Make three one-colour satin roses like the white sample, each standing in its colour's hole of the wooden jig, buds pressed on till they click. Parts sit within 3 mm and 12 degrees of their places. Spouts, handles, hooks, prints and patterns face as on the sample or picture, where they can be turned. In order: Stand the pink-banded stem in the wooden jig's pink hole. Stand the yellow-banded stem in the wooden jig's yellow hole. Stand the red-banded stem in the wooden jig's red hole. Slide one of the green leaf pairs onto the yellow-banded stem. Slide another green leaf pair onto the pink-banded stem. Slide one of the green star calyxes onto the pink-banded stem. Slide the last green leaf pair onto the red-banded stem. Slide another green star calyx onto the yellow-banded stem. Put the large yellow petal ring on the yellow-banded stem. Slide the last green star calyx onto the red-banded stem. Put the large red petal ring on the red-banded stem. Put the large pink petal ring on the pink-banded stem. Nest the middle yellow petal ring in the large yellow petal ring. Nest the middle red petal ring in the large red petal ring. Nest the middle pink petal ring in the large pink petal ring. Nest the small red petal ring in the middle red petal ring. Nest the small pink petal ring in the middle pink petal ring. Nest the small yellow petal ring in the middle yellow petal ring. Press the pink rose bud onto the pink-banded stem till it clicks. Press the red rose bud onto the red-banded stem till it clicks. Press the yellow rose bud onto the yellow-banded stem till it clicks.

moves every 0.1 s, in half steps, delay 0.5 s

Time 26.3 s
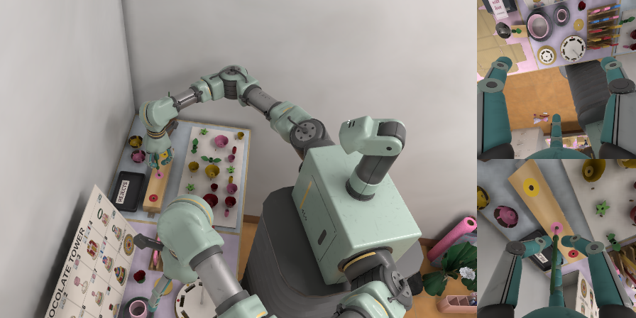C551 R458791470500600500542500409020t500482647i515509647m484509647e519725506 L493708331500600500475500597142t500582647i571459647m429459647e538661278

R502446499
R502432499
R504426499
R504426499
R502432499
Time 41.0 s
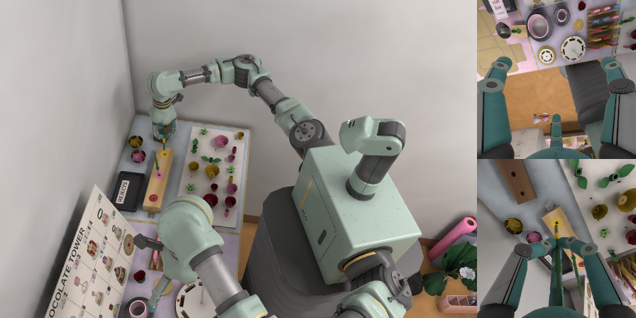C551 R460781495500600500542500409004t500491647i509505647m491505647e528718513 L493708331500600500475500597142t500582647i571459647m429459647e538661278

Rt500504498i495498497
R501496497
hold
hold
hold
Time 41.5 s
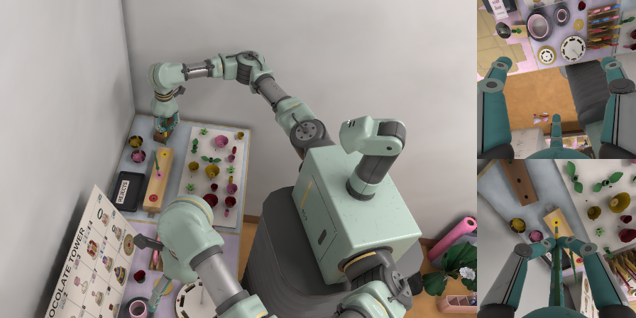C551 R462775497500600500542500409004t500490647i510504647m492505646e530715515 L493708331500600500475500597142t500582647i571459647m429459647e538661278

R504500499
R504506501
R503520503
R504532505
R503536503
R504532501
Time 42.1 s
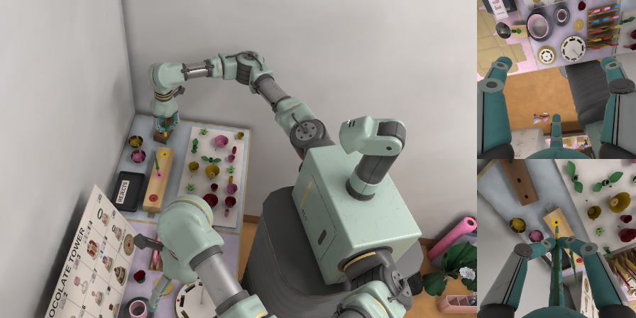C551 R461775496500600500542500409004t500490647i510504647m492505646e530715514 L493708331500600500475500597142t500582647i571459647m429459647e538661278

R502524499
R501522496
R497524491
R495530485e483510489
R495530485
